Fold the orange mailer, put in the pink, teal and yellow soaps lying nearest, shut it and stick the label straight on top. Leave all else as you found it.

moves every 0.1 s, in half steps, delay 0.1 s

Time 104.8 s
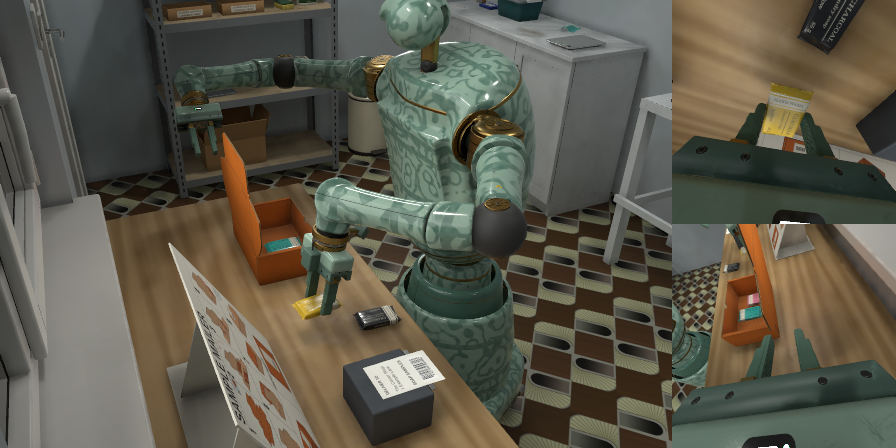C531 R419666605529560426407500463030e461639690 L486689498482598489550500414049e555630465

L466464625500508500500
L461472627501508501500
L460484623501508501500
L457492617500508500500
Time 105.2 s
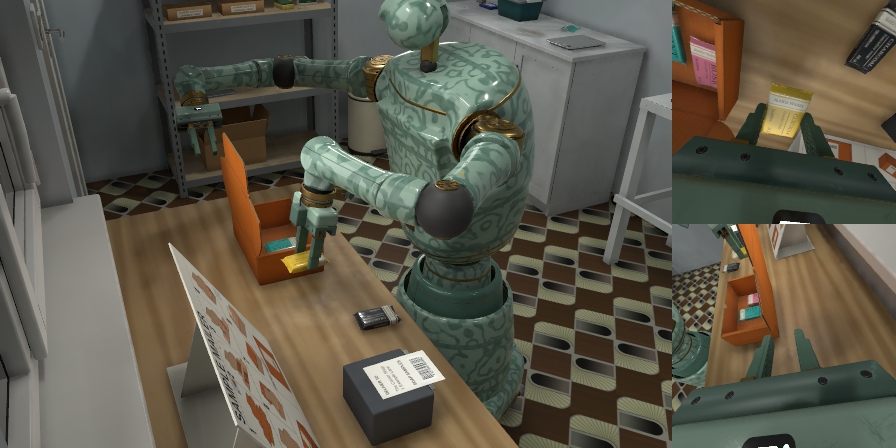C531 R419666605529560426407500463030e461639690 L479682525482598490546499411049e532627475

L452494619501508501500
L450494622501508501500
L447496622501508501500e419504596
L445496618501506501500e428506602
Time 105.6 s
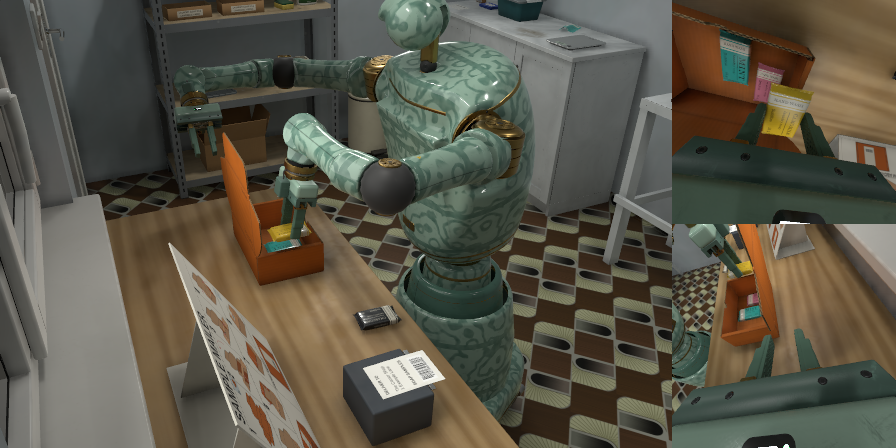C531 R419666605529560426407500463030e461639690 L470682547482598491541499409049e517625489

L449498610501504501500e440504602
L454502602e454504596
L462514587e465514587
L468526571500502503500
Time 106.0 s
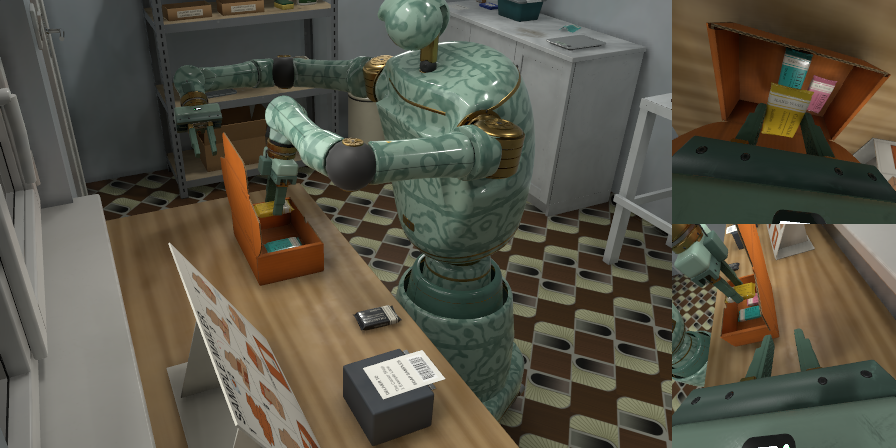C531 R419665605529560426407499463030e461639690 L459682574482598491539499408049e501627517

L481520539
hold
hold
hold
